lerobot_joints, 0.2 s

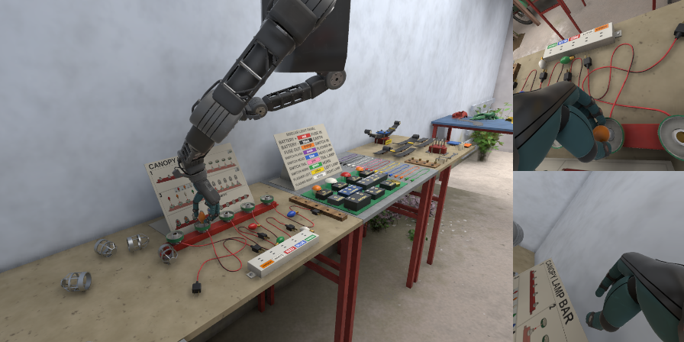R joints -59 23 7 134 -4 -2 22, 318 -273 327, 57 10 -81, 80 15 58, 16, tips 15 25 125, 15 69 126, 7 44 74, -10 40 66. L joints 41 7 -95 65 61 -75 -135, 348 2 83, 31 -12 -94, 88 -33 33, 28, tips 15 -23 124, 23 -65 125, 5 -67 125, -10 -43 56. Torso joints 671. Base. Camera 189 993 588, -4 -95 -32, -100 5 -2
{"right_j1.pos": -59.5, "right_j2.pos": 22.6, "right_j3.pos": 7.3, "right_j4.pos": 134.4, "right_j5.pos": -3.6, "right_j6.pos": -2.4, "right_j7.pos": 21.7, "right_grip.pos": 17, "right_thumb_x.pos": 14.9, "right_thumb_y.pos": 24.9, "right_thumb_z.pos": 124.6, "right_index_x.pos": 15.0, "right_index_y.pos": 68.7, "right_index_z.pos": 125.6, "right_middle_x.pos": 6.7, "right_middle_y.pos": 43.6, "right_middle_z.pos": 73.9, "right_ring_x.pos": -10.0, "right_ring_y.pos": 40.3, "right_ring_z.pos": 66.2, "left_j1.pos": 41.4, "left_j2.pos": 7.0, "left_j3.pos": -94.8, "left_j4.pos": 64.8, "left_j5.pos": 60.8, "left_j6.pos": -75.3, "left_j7.pos": -134.7, "left_grip.pos": 29, "left_thumb_x.pos": 15.1, "left_thumb_y.pos": -23.4, "left_thumb_z.pos": 124.3, "left_index_x.pos": 23.5, "left_index_y.pos": -65.3, "left_index_z.pos": 124.9, "left_middle_x.pos": 5.4, "left_middle_y.pos": -66.7, "left_middle_z.pos": 125.2, "left_ring_x.pos": -9.9, "left_ring_y.pos": -42.5, "left_ring_z.pos": 56.2, "t1.pos": 670.7, "forward.pos": 0.0, "left.pos": 0.0, "turn_left.pos": 0.0}

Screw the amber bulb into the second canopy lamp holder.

{"right_j1.pos": -59.4, "right_j2.pos": 22.5, "right_j3.pos": 7.2, "right_j4.pos": 134.4, "right_j5.pos": -3.7, "right_j6.pos": -2.3, "right_j7.pos": 21.6, "right_grip.pos": 17, "right_thumb_x.pos": 14.9, "right_thumb_y.pos": 24.5, "right_thumb_z.pos": 124.3, "right_index_x.pos": 15.0, "right_index_y.pos": 68.4, "right_index_z.pos": 125.1, "right_middle_x.pos": 6.6, "right_middle_y.pos": 43.6, "right_middle_z.pos": 73.7, "right_ring_x.pos": -10.0, "right_ring_y.pos": 40.3, "right_ring_z.pos": 66.3, "left_j1.pos": 38.2, "left_j2.pos": 8.4, "left_j3.pos": -88.5, "left_j4.pos": 64.9, "left_j5.pos": 61.2, "left_j6.pos": -71.3, "left_j7.pos": -112.0, "left_grip.pos": 38, "left_thumb_x.pos": 14.6, "left_thumb_y.pos": -19.9, "left_thumb_z.pos": 124.4, "left_index_x.pos": 23.5, "left_index_y.pos": -71.4, "left_index_z.pos": 125.0, "left_middle_x.pos": 6.4, "left_middle_y.pos": -71.8, "left_middle_z.pos": 125.2, "left_ring_x.pos": -9.9, "left_ring_y.pos": -39.5, "left_ring_z.pos": 62.2, "t1.pos": 671.1, "forward.pos": 0.0, "left.pos": 0.0, "turn_left.pos": 0.0}
